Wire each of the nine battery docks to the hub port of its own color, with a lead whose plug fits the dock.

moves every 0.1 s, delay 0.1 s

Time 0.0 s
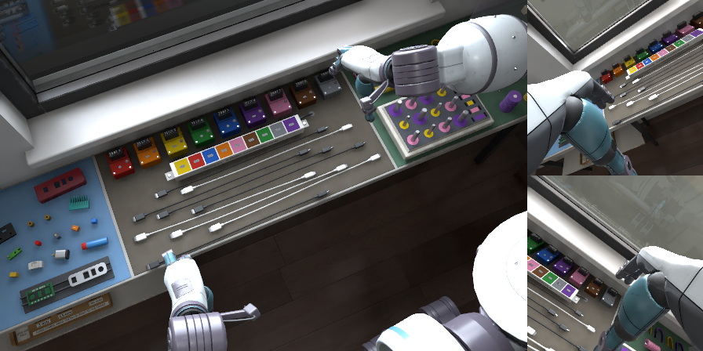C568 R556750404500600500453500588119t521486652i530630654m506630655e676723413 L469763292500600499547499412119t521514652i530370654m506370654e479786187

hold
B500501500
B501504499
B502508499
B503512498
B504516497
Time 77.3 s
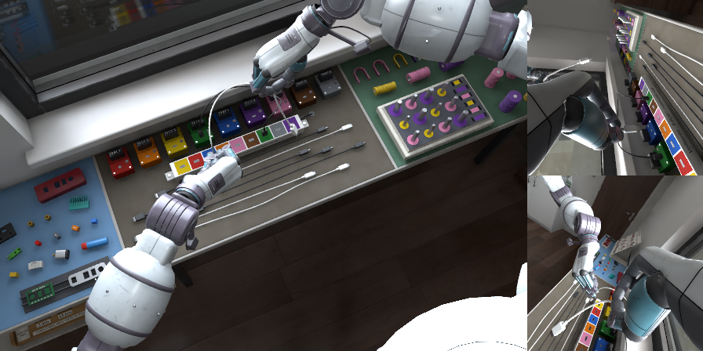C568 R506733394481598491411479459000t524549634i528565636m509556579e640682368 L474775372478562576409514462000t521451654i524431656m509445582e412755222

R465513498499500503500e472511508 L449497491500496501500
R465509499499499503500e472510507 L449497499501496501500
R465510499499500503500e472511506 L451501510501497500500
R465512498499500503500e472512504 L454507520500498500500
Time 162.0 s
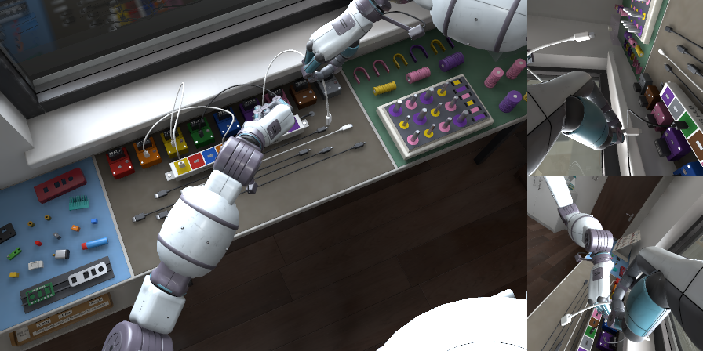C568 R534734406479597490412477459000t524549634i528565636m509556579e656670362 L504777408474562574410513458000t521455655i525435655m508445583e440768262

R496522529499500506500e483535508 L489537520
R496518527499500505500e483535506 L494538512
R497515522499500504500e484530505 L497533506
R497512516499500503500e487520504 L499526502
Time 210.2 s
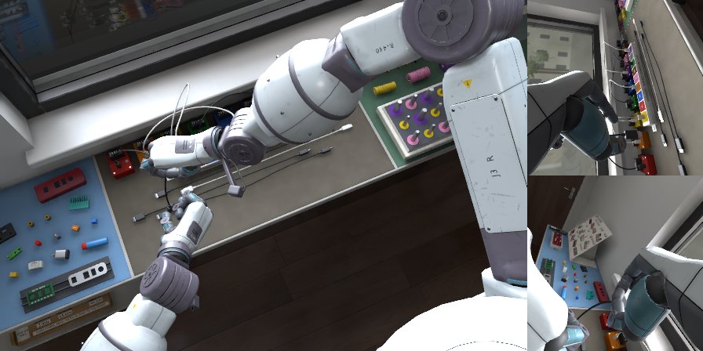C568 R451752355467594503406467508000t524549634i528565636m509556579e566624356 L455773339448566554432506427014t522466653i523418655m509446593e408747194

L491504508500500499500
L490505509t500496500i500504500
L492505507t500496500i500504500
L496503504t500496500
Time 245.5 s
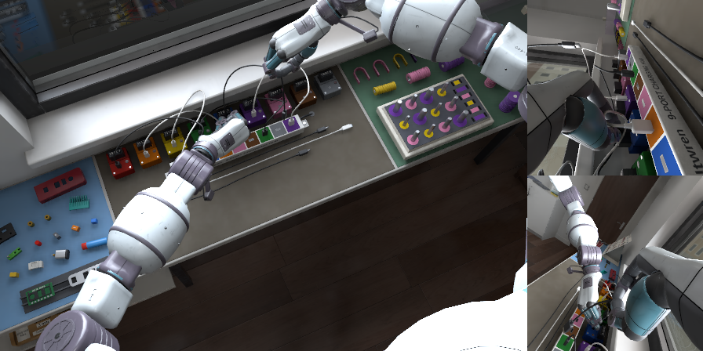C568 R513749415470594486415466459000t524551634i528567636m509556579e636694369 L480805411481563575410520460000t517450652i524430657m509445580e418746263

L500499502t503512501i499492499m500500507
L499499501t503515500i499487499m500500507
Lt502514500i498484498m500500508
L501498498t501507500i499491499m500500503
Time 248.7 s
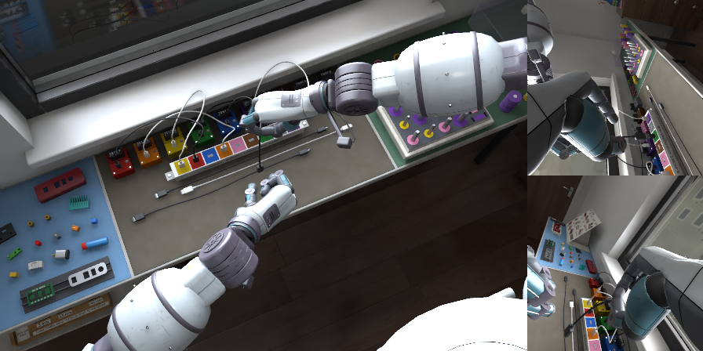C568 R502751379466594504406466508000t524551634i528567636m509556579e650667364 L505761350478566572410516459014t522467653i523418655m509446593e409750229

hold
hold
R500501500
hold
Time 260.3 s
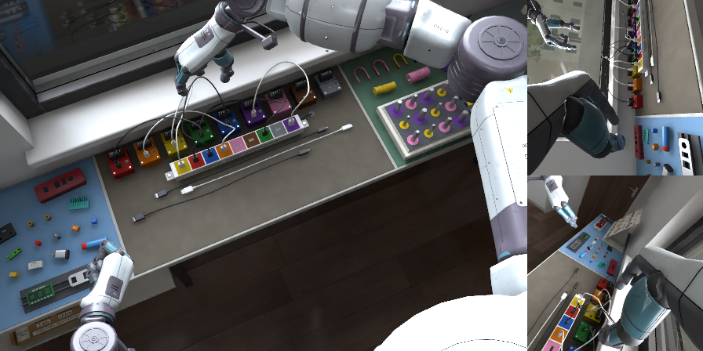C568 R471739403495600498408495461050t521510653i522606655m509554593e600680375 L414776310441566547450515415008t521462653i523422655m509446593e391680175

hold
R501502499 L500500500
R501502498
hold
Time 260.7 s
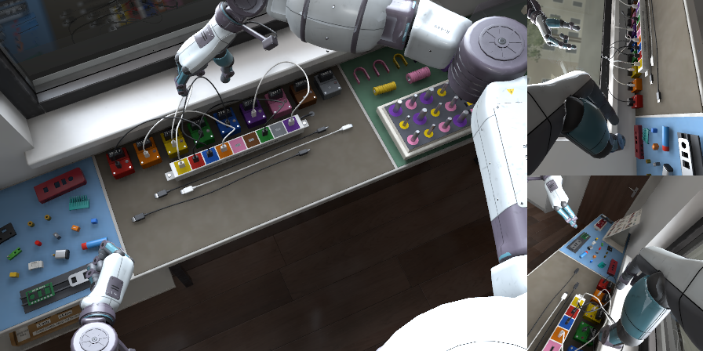C568 R472740403495600498408495461050t521510653i522606655m509554593e600680375 L414775310441566547450515415008t521462653i523422655m509446593e391681175

hold
R500502493500504500500t500501500 Lt500501500
R500505484499508500500t501505496i500497498e512492499 Lt500504500i499496500
R501507475499512500500t502509489i501493492
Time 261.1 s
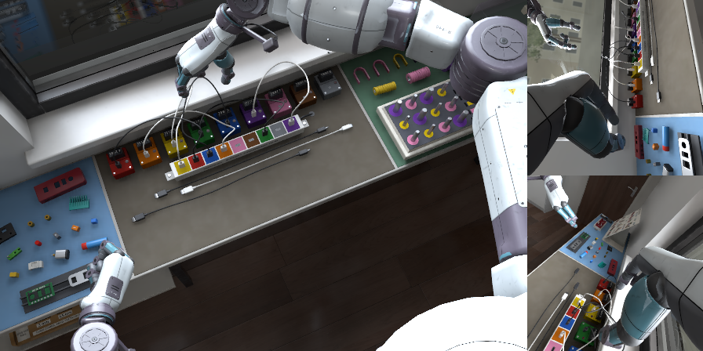C568 R472740401495600498407495464050t521510653i522606655m509554593e602680375 L414775310441566547450515415008t521462653i523422655m509446593e391680175

R501507470499516500500t503512482i502491486 L501500499
R501510465499518500500t502508484i503491483 Li500499500
R500510465499518500500t501507490i502492488e511473498
R499509466499518500500t500508497i501491495
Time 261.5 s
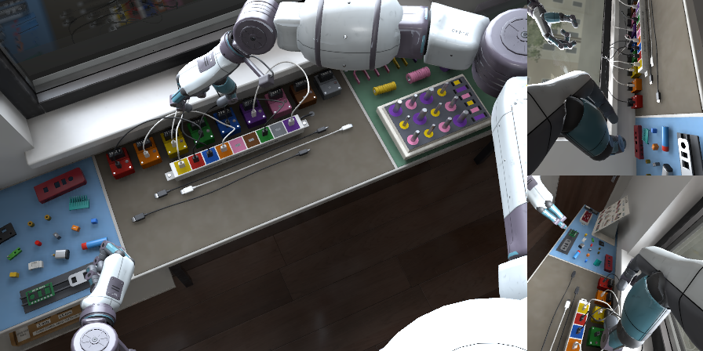C568 R472744389496600498401495485031t524523636i524595641m509554593e609673375 L414776310441566547450515415013t521466653i523418655m509445593e391681175

R499511467499518500500t500510499i501490499
R498514469498517499500i501489500e494478498
R496516473498518499500i501495500e493499501
R494520478499518499500t500504500i501495500e492514503
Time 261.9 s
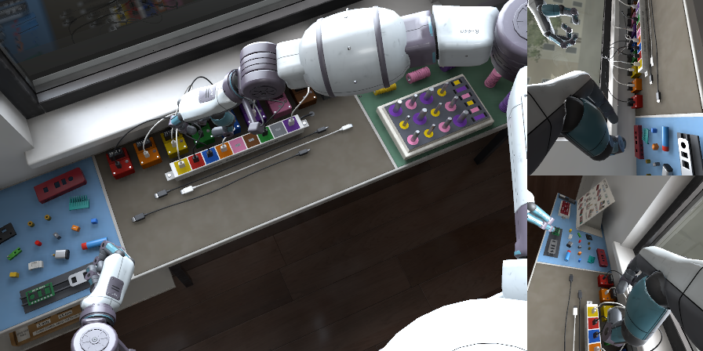C568 R472749375496600498401496511015t524533633i526582635m509554593e609661373 L414775310441566547450515415013t521466653i523418655m509445593e391681175

R492523483499518500500t500506500i501496500e489520503
R490525487499519500500t500497500i500496499e485524502
R488530489499519500500t500497500i500499500e481530502
R486534492500518500500t499500500i500499500e477534502
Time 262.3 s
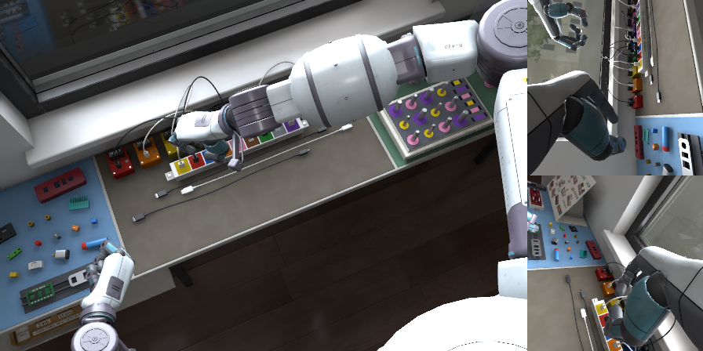C568 R469758368496600498407497538008t524537633i527577635m509554593e604668374 L414775310441566547450515415013t521466653i523418655m509445593e391681175

R484536495500518500500t500503500e474535500
R484537498500519499500t500504500e472535498
R484537498500519499500t500501499i500498499e471535496
R485539496499518499500t501505498i501495498m500500497e470536495
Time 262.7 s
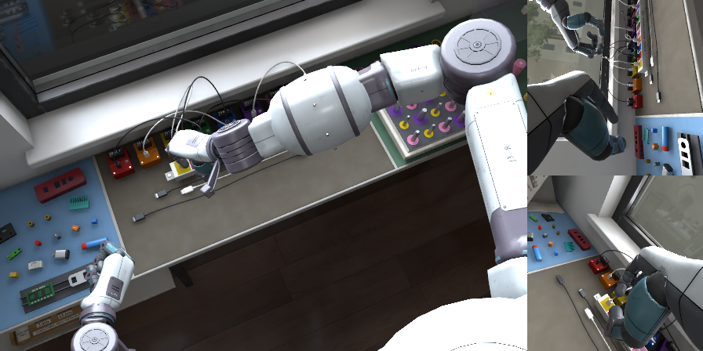C568 R462773365495600498421498561007t524537633i527576635m509554593e593682375 L414775310441566547450515415013t521466653i523418655m509445593e391681175

R484538497499518500500t500502500i500501500m499500500e470534493
R484538498500519500500t500502500i500499500e469533491
R485538497500519499500t499500501i499503501m500500502e468533488
R485539496500518499500t500500501e467534486
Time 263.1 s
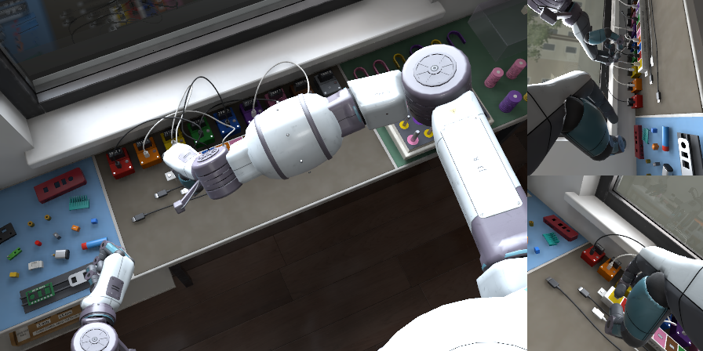C568 R455789364495600497440499580004t524540633i527575635m508554592e581697372 L414775310441566547450515415013t521466653i523418655m509445593e391681175

R485538497500518499500e468532485
R487541497500516499500e471533484
R490541498500512499500e476531484
R495535499500507499500e485524487
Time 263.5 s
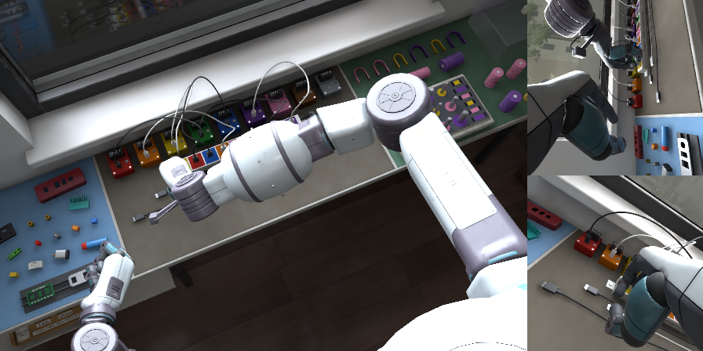C568 R449805362495600498463500593005t524540633i526576635m509554593e568711366 L414776310441566546450515415013t521466653i523418655m509445593e391681175

R498526500500503500500e492516491
R500514500
hold
hold
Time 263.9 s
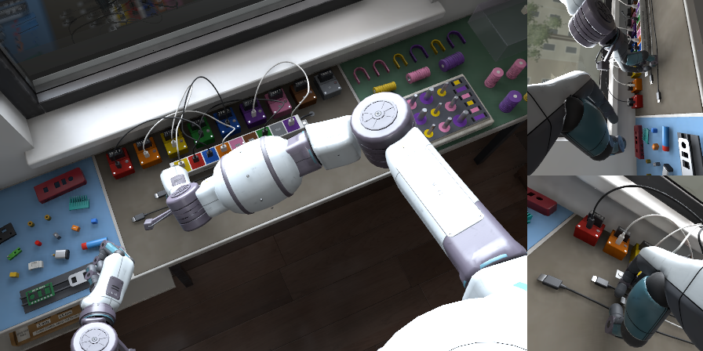C568 R448816362496600498469501595005t524540633i526576635m509554593e563718362 L414775310441566547450515415013t521466653i523418655m509445593e391681175

hold
hold
hold
R500500501
L499500501
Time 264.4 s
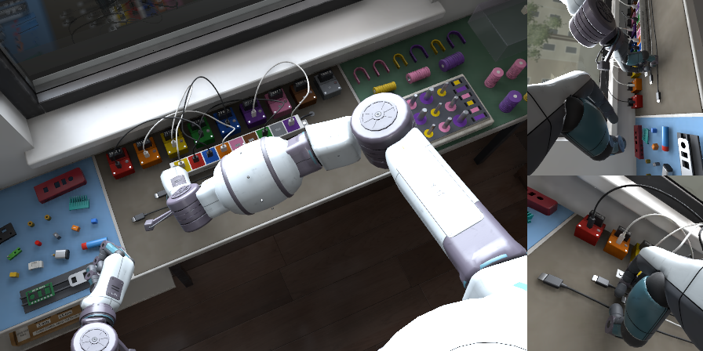C568 R448816362495600498469501595005t524540633i526576635m509554593e563718362 L414776310441566547450515415013t521466653i523418655m509445593e391681175

hold
hold
hold
R500503497500499500500
R500506495500497500500
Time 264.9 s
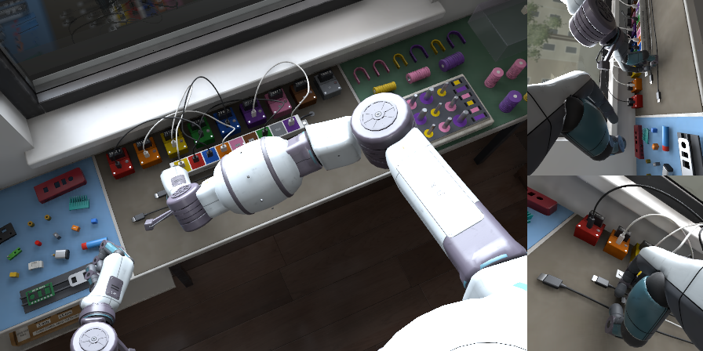C568 R448816362495600498469501595005t524540633i526576635m509554593e564718362 L414776310441566547450515415013t521466653i523418655m509445593e391681175

R500507494
R501505495
R502505495
R502505495
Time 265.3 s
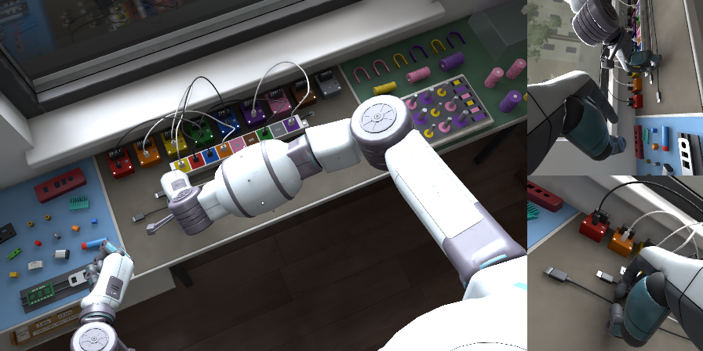C568 R448819360495600498466501594005t524540633i526576635m509554593e564720361 L414776310441566547450515415013t521466653i523418655m509445593e391681175

hold
hold
hold
Rt500502500i500499501 L500500500
R501500499t500505500i501496501
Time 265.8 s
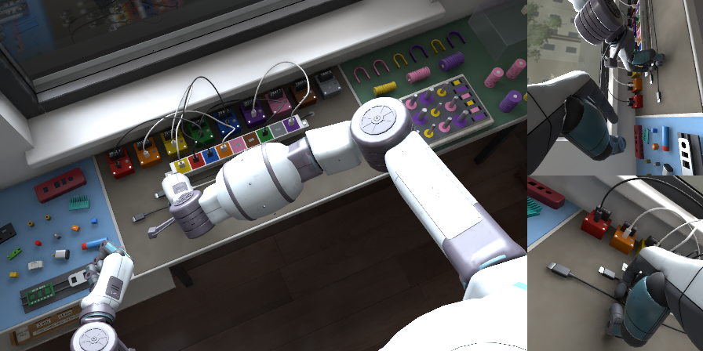C568 R448820359495600498466501594004t524540633i526576635m509554593e564721361 L414776310441566547450515415013t521466653i523418655m509445593e391681175

hold
R501501499t500504500i501495500
R500501499t500503500i500495500
R500501498t500503500i500495500
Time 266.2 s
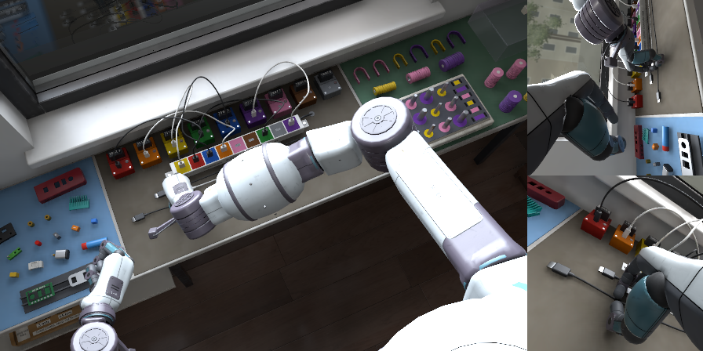C568 R448820359495600498466501594000t524545633i528571635m509554593e564721361 L414776310441566547450515415013t521466653i523418655m509445593e391681175

Rt500504500i500495500
Rt500504500i501495500
Rt500504500i501495500
Rt500505499i501495499
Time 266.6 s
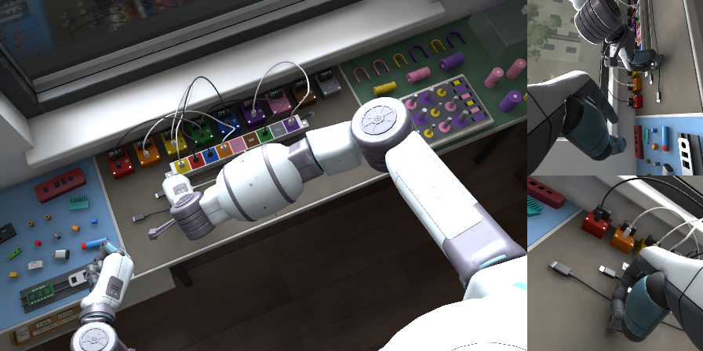C568 R448820358495600498466501594000t524549634i528566636m509554593e564721361 L414775310441566547450515415013t521466653i523418655m509445593e391681175

Rt500500499i500499499
R500500500t500504497i500496497m500500499
R500497500t500508495i501492495m500499496
R503488501501499500500t501512494i502489494e503490505
R508480502501498500500m500500496e509483509
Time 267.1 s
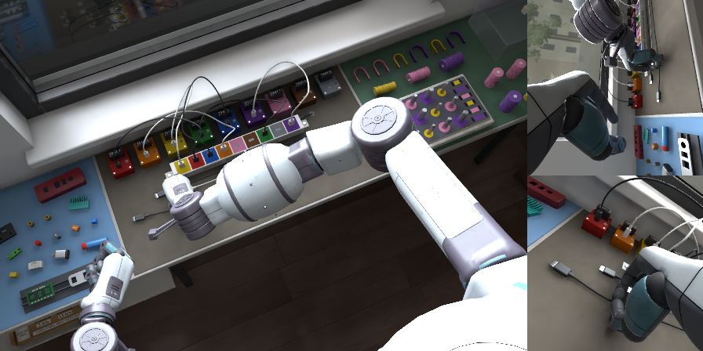C568 R449819358496600497466501594000t524549634i528565635m509554592e564721361 L414776310441566547450515415013t521466653i523418655m509445593e391681175

R519473505500494500500m500500496e524477515
R530470509500488500500m500500496e538472520 L502500500
R536467513500484500500m500500496e548467521 L509500505500502500500
R538467514500482500500m500500496e552464519 L519501510500505500500
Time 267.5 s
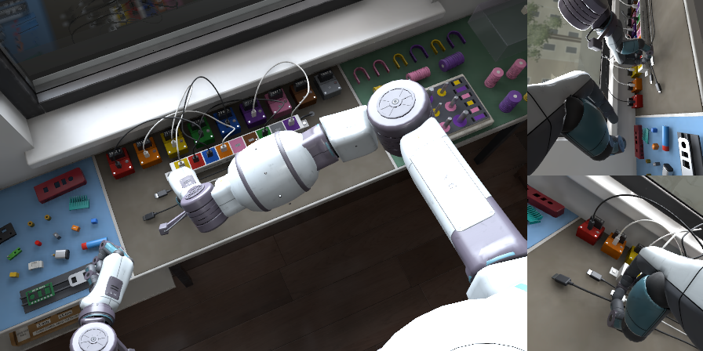C568 R456809360496600499457499590000t525549634i528565636m509554586e573711367 L414775310441566547450516415013t521466653i523418655m509445593e391681175

R538466514500481499500m500500496e553462516 L530501516500509500500e508548490
R539466514500481499500m500500496e553462512 L539502521500512500500e510558494
R539466514499482500500e553461508 L544502525500514500500e511560503
R539465514499482500500m500501498e552459504 L546500528500514500500e511556511
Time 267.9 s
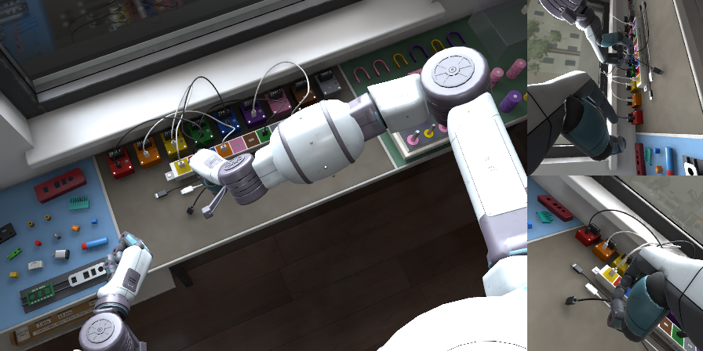C568 R472795366497600499435499576000t525549634i528565636m509554581e595696374 L426776317447566553440515421013t521466653i523418655m509445593e394699172

R539465515500481499500m500502498e550458500 L546502527500514500500e511552516
R539466515500481499500e547456497 L545502526500514500500e510547521
R539466514499481500500e544454494 L545502526500515500500e506536528
R538466513499481500500e540451491 L545502526500515500500e500525535
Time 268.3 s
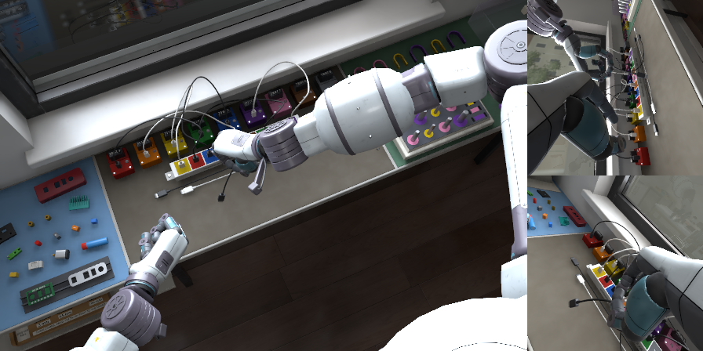C568 R489780372498600499417499555000t525549634i528565636m509556579e616679374 L446776329459566563425515435013t521466653i523418655m509445593e398723178

R538465515500481499500e534447488 L544501526500514500500
R538466514500482499500e528444486 L544502526500514499500
R535468514500484500500e522448484 L540502524500513499500
R530473513499486500500e524468486 L535502520499511500500
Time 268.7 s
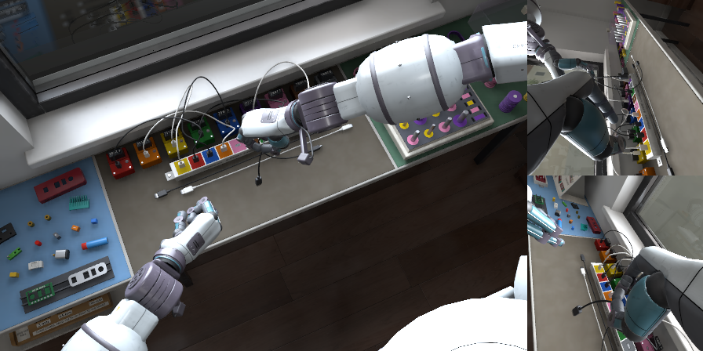C568 R505765377499600499405499531000t525549634i528565636m509556578e632658369 L466777340473565571413515452013t521466653i523418655m509445593e399733195

R527473513500486499500e535499488 L532500519500511500500
R531474512500485499500e547527488 L537502521499512499500
R536469513500483500500e548531486 L540501526500512499500
R539466515500482500500e541520484 L544500527500512500500
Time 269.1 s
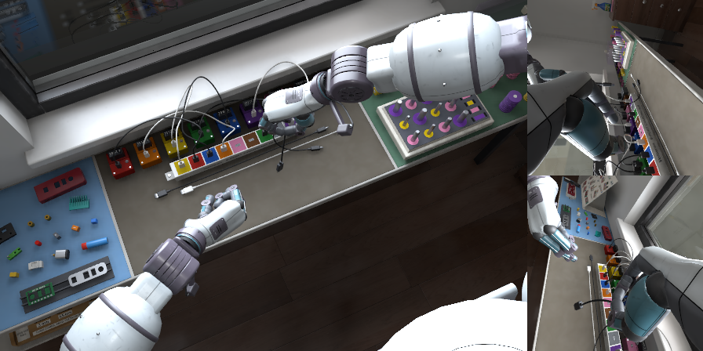C568 R518754382499600500400499509000t525549634i528565636m509556578e647655364 L482778349485566574407515468013t521466653i523418655m509445593e399736211

R537465514500482499500e531512486 L545502526499512500500
R531460512500483499500e523504488 L544498528500511500500
R526460510499485499500e515499491 L544500527500510499500
R519457508499487499500e509494494 L544499528500508499500
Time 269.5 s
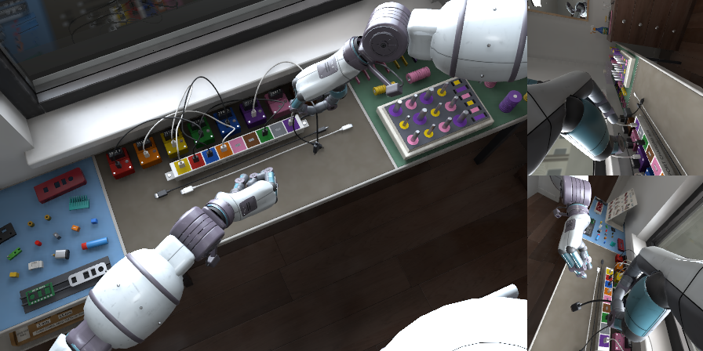C568 R533739387499600501401500484000t525549634i528565636m509556578e662661357 L502778361498566576402515484013t521466653i523418655m509445593e403739233

R514454507500489499500e503490496 L544497529500506500500
R508456504500491499500e498489499 L544498527499504500500
R503454502500493499500e497486499 L542495526500503500500
R501463500500494499500e494487501 L534497521
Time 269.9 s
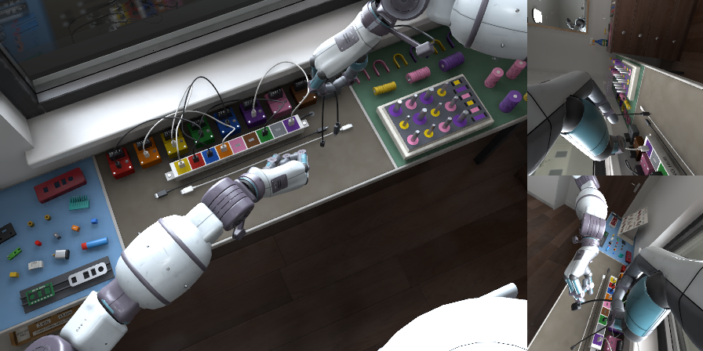C568 R540720389499600501406500467000t525549634i528565636m509556578e665657355 L521777373505566575401516493013t521466653i523418655m509445593e412744254

R500472500500496499500e495490501 L525497516
R499485500e496495501 L513499509
Re497498501
hold
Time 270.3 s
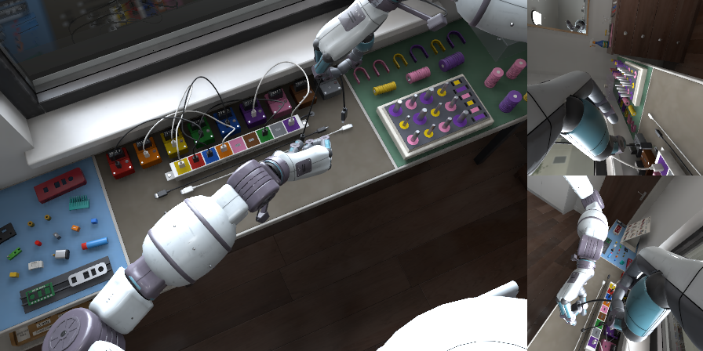C568 R540708389500600501408501462000t525549634i528565636m509556578e663654355 L532776381506566575401515495013t521466653i523418655m509445593e420748264

R500501500
L500499500
L500499500
hold
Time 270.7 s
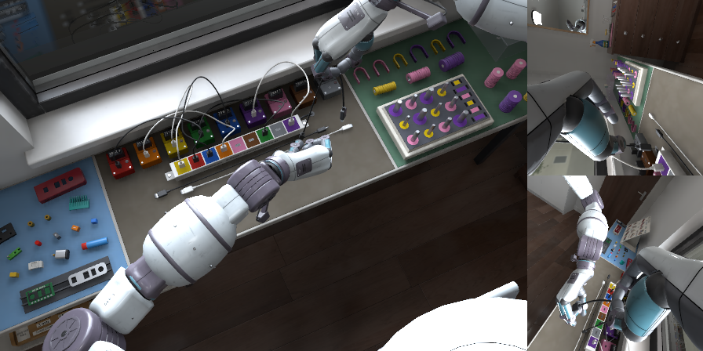C568 R540707389501600501408501462000t525549634i528565636m509556578e663653355 L532776381506566575401516495013t521466653i523418655m509445593e420748264

hold
hold
hold
hold
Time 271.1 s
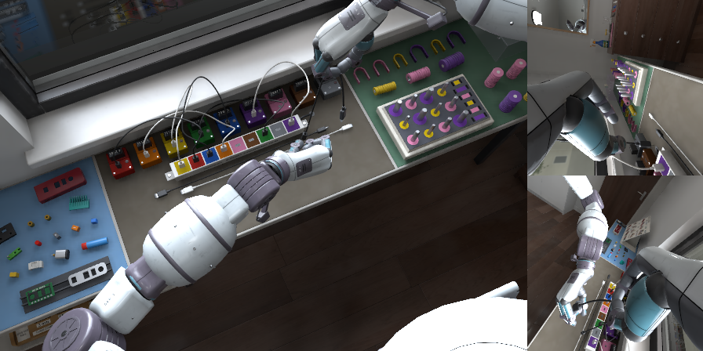C568 R540708389501600501408501462000t525549634i528565636m509556578e663653355 L532776381506566575401516495013t521466653i523418655m509445593e420748264

hold
hold
hold
hold
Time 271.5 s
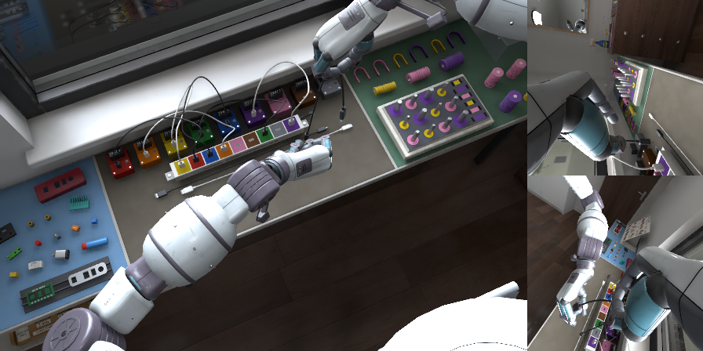C568 R540708389501600501408501462000t525549634i528565636m509556578e663653355 L532776381506566575401516495013t521466653i523418655m509445593e420748264

hold
hold
hold
hold
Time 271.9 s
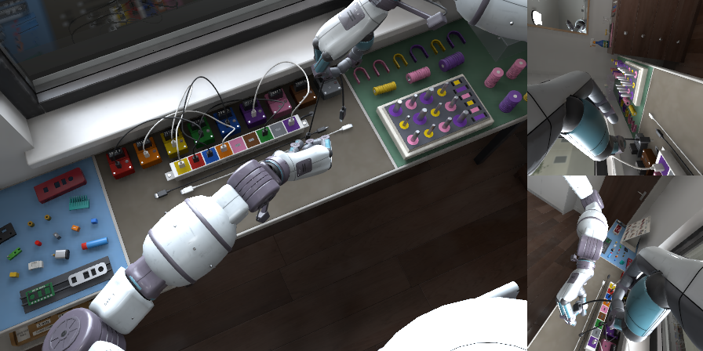C568 R540708389501600501408501462000t525549634i528565636m509556578e663653355 L532776381506566575401516495013t521466653i523418655m509445593e420748264

hold
hold
hold
hold
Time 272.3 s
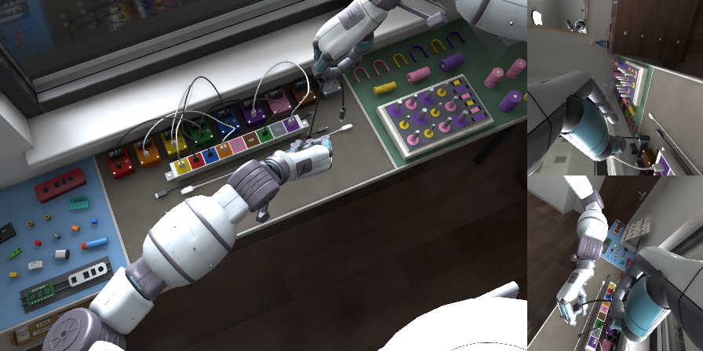C568 R540708389501600501408501462000t525549634i528565636m509556578e663653355 L532776381506566575401516495013t521466653i523418655m509445593e420748264

hold
hold
hold
hold
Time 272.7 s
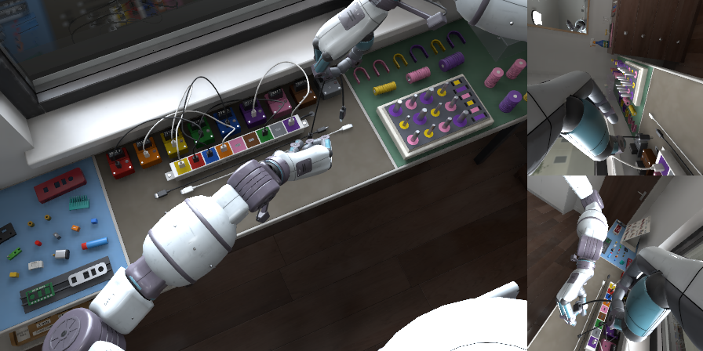C568 R540708389501600501408501462000t525549634i528565636m509556578e663653355 L532776381506566575401516495013t521466653i523418655m509445593e420748264

hold
hold
hold
L502506505
L504513511499500501500
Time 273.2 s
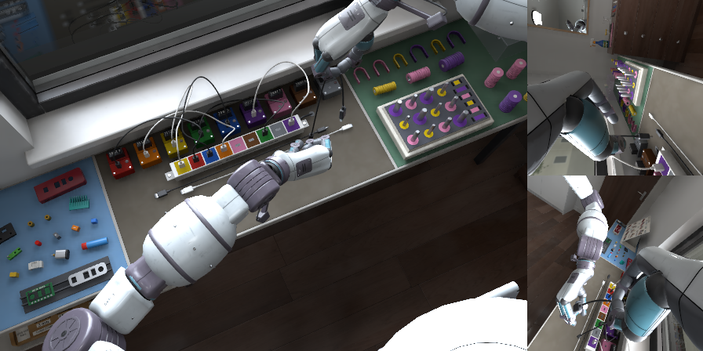C568 R540708389501600501408501462000t525549634i528565636m509556578e663653355 L532776381506566575401516495013t521466653i523418655m509445593e420748264

L506520516499500502500
L507522519500500502500
L506520516500500502500
L504513511
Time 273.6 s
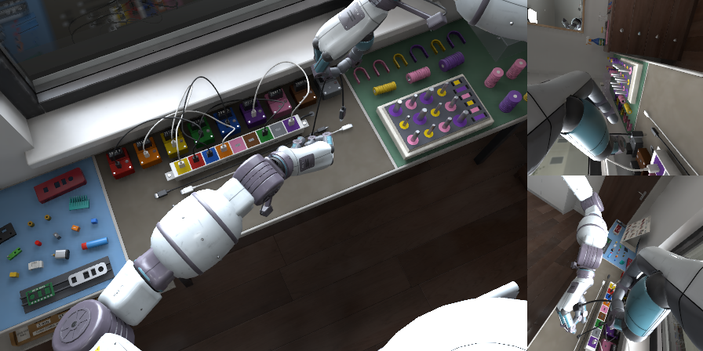C568 R540708389501600501408501462000t525549634i528565636m509556578e663653355 L535784387505566575401514495013t521466653i523418655m509445593e425750269

L502506505500500501500
hold
L500500500
hold
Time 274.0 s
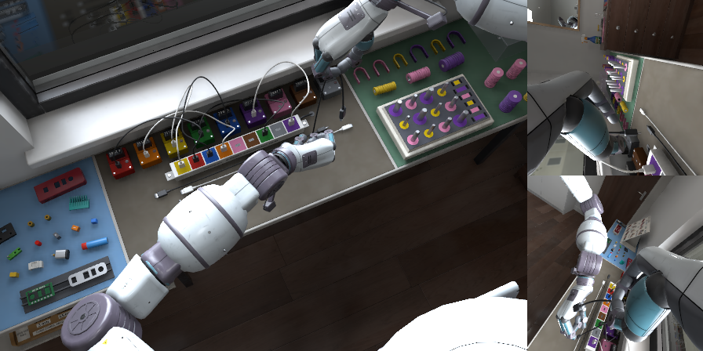C568 R540707389501600501408501462000t525549634i528565636m509556578e663653355 L536788390504566575401512495013t521466653i523418655m509445593e427750271

L500501501t500498500i500502500
L501502505500500499500t500494500i500505500
L502504509500500497500i500505500
L502505510t500495500i501506500
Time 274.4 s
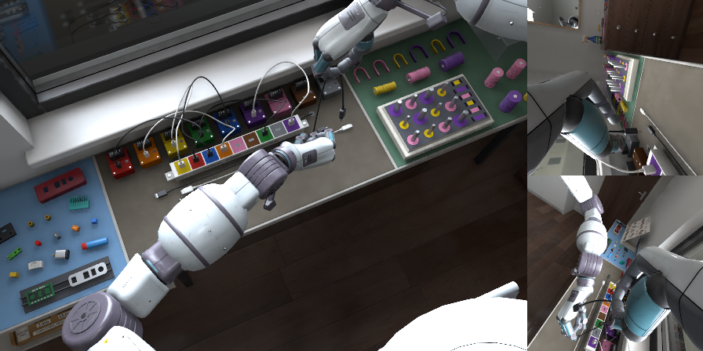C568 R540708389501600501408501462000t525549634i528565636m509556578e663653355 L536788391505566575401513495009t521462653i523421655m509445593e427750272

L501505508t500495500i501506500
L501502505t500496500i501506500
L500501503t500495500i501506500
Lt500495500i501506500
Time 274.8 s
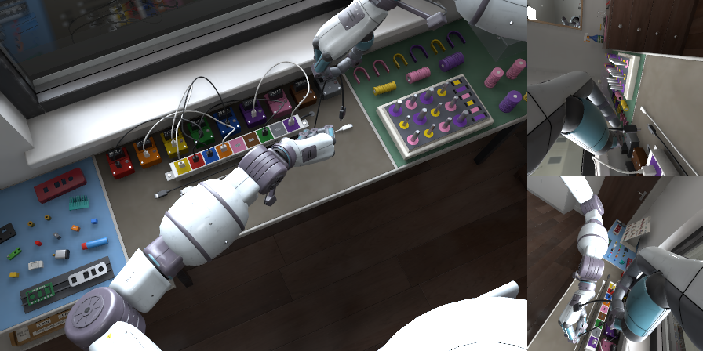C568 R540708390501600501408501462000t525549634i528565636m509556578e663653355 L537790394506566575401514495000t521457653i524428655m509445593e429750274

L500501501t500495500i501506500
Lt500495500
Lt500496499i500505499
Lt501493498i501507498m500500497
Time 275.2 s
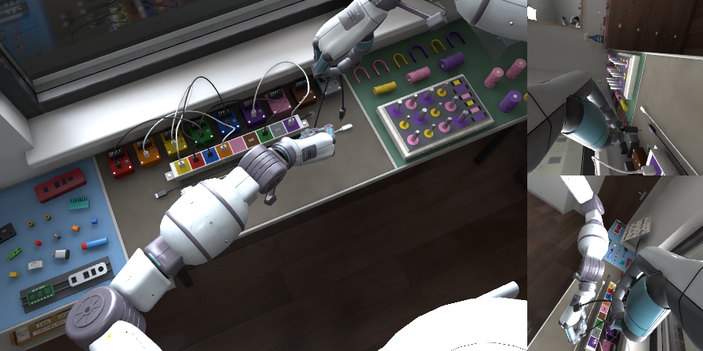C568 R540708389501600501408501462000t525549634i528565636m509556578e663653355 L537790395506566575401514495000t521454654i525432656m509445593e429750274

Lt500493498m500501496
hold
R501504506500500501500 L499495501500497500500m500500496
R501511514499502503500 L497489502501494500500i501507498
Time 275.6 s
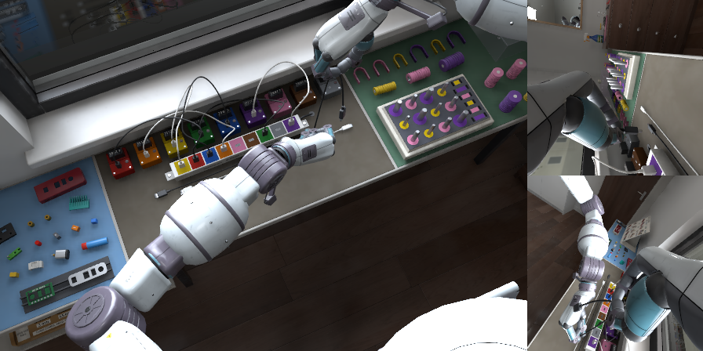C568 R540708390500600501408501462000t525549634i528565636m509556578e663653355 L536790395505566575401514494000t522453654i525433656m509446589e429750274

R502519525498504505500 L495483504501490500500
R504525534498506506500e501516503 L492476507501486500500m500500498
R504528538499507507500e500517503 L489473511502483500500t500492498i501508498m500500498
R504529539499507507500e499519504 L486473515503482501500m500500497
